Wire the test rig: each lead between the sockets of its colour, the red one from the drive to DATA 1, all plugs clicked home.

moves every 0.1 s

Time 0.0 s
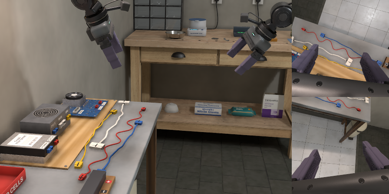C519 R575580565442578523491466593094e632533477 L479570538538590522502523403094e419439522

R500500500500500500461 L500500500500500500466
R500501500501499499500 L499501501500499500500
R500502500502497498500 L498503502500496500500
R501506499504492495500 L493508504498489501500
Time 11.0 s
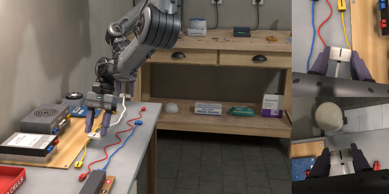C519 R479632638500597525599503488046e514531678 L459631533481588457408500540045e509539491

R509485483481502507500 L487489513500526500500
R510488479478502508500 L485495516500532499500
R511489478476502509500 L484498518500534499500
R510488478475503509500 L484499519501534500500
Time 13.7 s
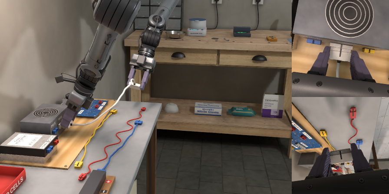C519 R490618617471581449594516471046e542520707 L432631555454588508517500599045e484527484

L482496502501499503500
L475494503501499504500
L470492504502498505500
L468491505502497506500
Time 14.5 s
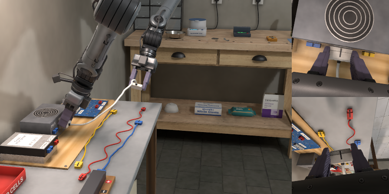C519 R491618616471581449594515471046e542520707 L430631555455589507516500599045e483527486

L499499500500501502500
L504501500500501501500
L505501500
hold
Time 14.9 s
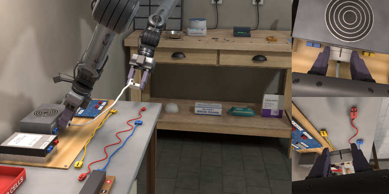C519 R489618617471581449594516471046e542520707 L430631555454588507516500599045e483527485

hold
L501500500500500500500
hold
hold
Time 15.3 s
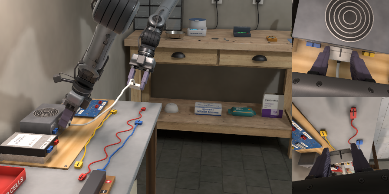C519 R489618617471581449594516471046e542520707 L430631555454588507516500599045e483527485

hold
L500500500
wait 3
L500500500500500500512
hold
hold
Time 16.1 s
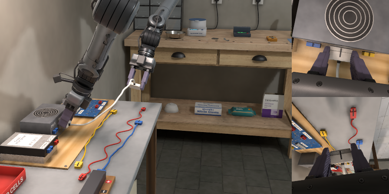C519 R489618617471581449594516471046e542520707 L430631555454588507516500599046e483527485

hold
hold
L503499500
L506497499500501500536
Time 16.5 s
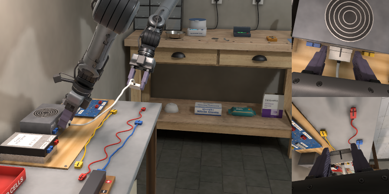C519 R489618617471581449594516471046e542520707 L431631555454588507516500599057e483527485

R500500500 L510490498
L512480498
L516472501500503500500
L520467505501507501500
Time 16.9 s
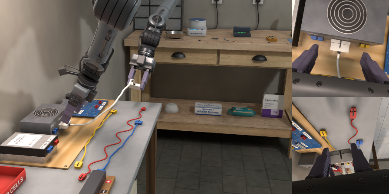C519 R489618617471581449594516471046e542520707 L436623555454588509519500598093e484523479

L523467511503512503500
L524471519504519505500
L525475527505524506500
L526477531506527507500
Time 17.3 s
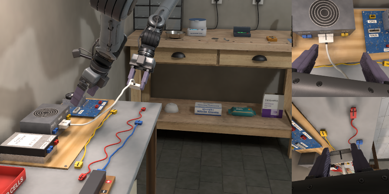C519 R489618617471581449594516471046e542520707 L447610563453584526544497590093e483517472

L526478532507528507500
L527480531507528507500
L527482531507528507500
L528486531507528507500
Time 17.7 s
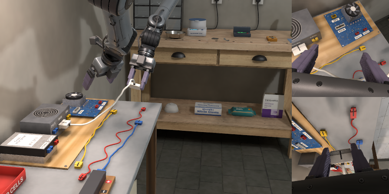C519 R489618617471581449594516471046e542520707 L459601577461576553578496563093e482514470

L528492530506529507500
L529498530506529507500
L529503529507528507500
L530505529507528507500
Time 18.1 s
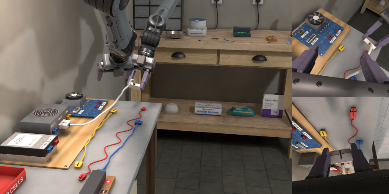C519 R489618617471581449594516471046e542520707 L472599591481566573597502524093e479515474

L529506528506528507500
L529506527506527507500
L526506524505524505500
L521505519504520504500
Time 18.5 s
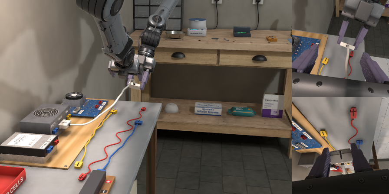C519 R489618617471581449594516471046e542520707 L484602602506559581598512484093e474519483

L514503512503514503500
L508502506502507502500
L504501503501503501500
hold
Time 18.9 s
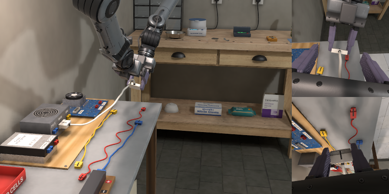C519 R489618617471581449594516471046e542520707 L489603606516556581594516471093e471520488

L499500500
hold
hold
L500502500
L500505501
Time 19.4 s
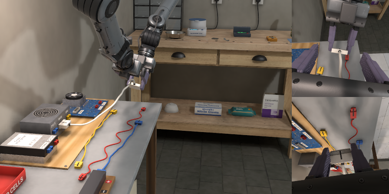C519 R489618617471581449594516471046e542520707 L488603606516556581594516471093e471520488

L500511504
L500518508499500500466
L501520511
L501518512
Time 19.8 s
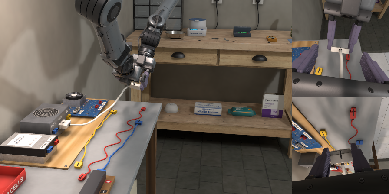C519 R489618617471581449594516471046e542520707 L488610609516557581594516471093e472524493

L502514511
L502510511
L501506508
L501503505500500500460
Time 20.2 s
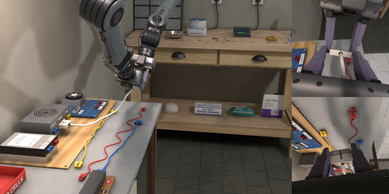C519 R489618617471581449594516471046e542520707 L489615614516557581594516471059e473527499

R500500499499500500500 L500502501500500500460
L500501500500500500460
L500501500500500500490
R500499500499500500513 L500500500500500500490
L500500500500500500490
R500499500500500500500
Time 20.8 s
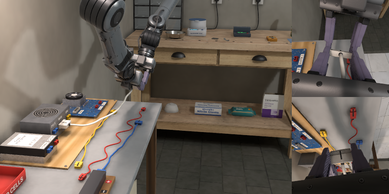C519 R489618617471581449594515471046e542520707 L489615614516557581594516470045e473528499

hold
hold
L500500501
hold
